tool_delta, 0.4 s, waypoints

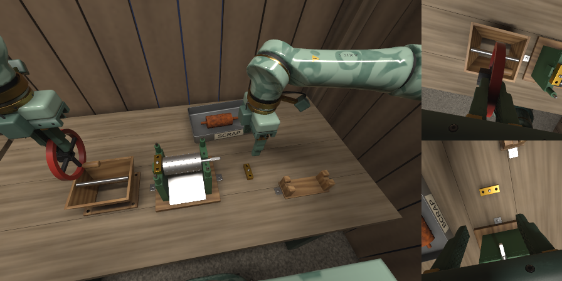R 110 388 315, -1 100 0, 16 0 -99, 70. L -319 310 236, -1 100 0, 99 1 17, 12. Base. Head -8 51. Camera 577, 0 78 63, 100 0 0

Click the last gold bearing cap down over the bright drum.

R530499583500500500500 L500500500500500500489 B500500500 E500500
